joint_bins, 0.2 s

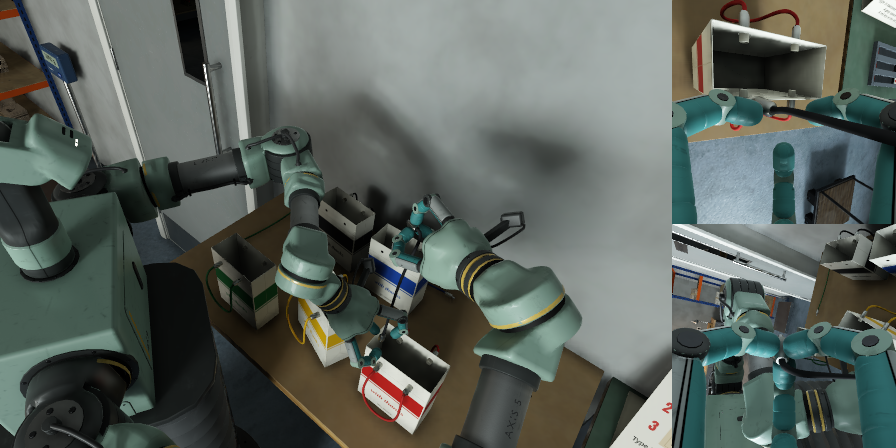R joints 98 46 -69 87 -59 77 -62, 519 -92 1371, 0 94 -34, -9 -34 -93, 6, tips 0 -12 133, 8 4 132, -11 6 132. L joints 98 3 -93 110 -153 100 60, 494 -125 1119, 58 -23 -78, 74 -27 62, 36, tips 0 26 132, 22 -13 132, -23 -13 133. Torso joints 454. Base. Camera 224 -480 1801, 29 67 -68, 94 -35 6

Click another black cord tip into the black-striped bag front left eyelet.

128 128 128 128 128 128 128 12 128 128 128 128 128 128 128 128 128 128 128 128 128 128 128 128 65 128 128 128 128 128 128 128 128 128 128 128 128 128
